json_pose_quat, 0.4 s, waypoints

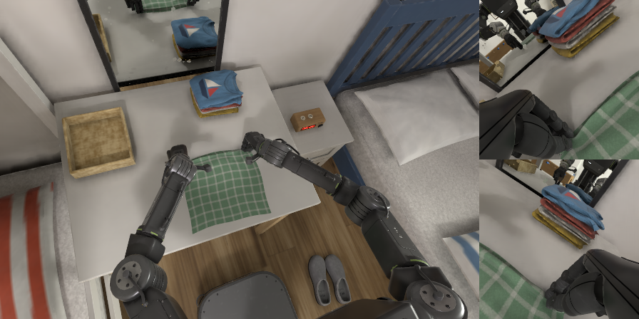R 650 -110 814, 8 17 -98, 99 -9 7, 0, tips 13 34 105, 20 40 105, 4 41 105, -8 34 54, -18 33 49. L 665 110 813, 1 -8 -100, -100 9 -2, 0, tips 13 -33 105, 21 -41 105, 4 -39 105, -8 -34 52, -17 -33 47. Base. Camera 284 198 1748, 32 -27 -91, -35 -93 15
{"right": {"position": [0.650, -0.110, 0.814], "rotation": [0.037, -0.732, -0.675, -0.090], "gripper": 0.000, "thumb": [0.013, 0.034, 0.105], "index": [0.020, 0.040, 0.105], "middle": [0.004, 0.041, 0.105], "ring": [-0.008, 0.034, 0.054], "little": [-0.018, 0.033, 0.049]}, "left": {"position": [0.665, 0.110, 0.813], "rotation": [0.021, 0.675, -0.737, 0.032], "gripper": 0.000, "thumb": [0.013, -0.033, 0.105], "index": [0.021, -0.041, 0.105], "middle": [0.004, -0.039, 0.105], "ring": [-0.008, -0.034, 0.052], "little": [-0.017, -0.033, 0.047]}, "base": [0.000, 0.000, 0.000]}

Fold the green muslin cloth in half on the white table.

{"right": {"position": [0.649, -0.111, 0.812], "rotation": [0.038, -0.733, -0.674, -0.087], "thumb": [0.015, 0.055, 0.096], "index": [0.016, 0.031, 0.101], "middle": [0.004, 0.030, 0.101], "ring": [-0.008, 0.033, 0.051], "little": [-0.018, 0.033, 0.046]}, "left": {"position": [0.666, 0.111, 0.812], "rotation": [0.022, 0.676, -0.736, 0.031], "thumb": [0.015, -0.055, 0.096], "index": [0.017, -0.031, 0.100], "middle": [0.004, -0.030, 0.099], "ring": [-0.008, -0.034, 0.049], "little": [-0.018, -0.033, 0.044]}}
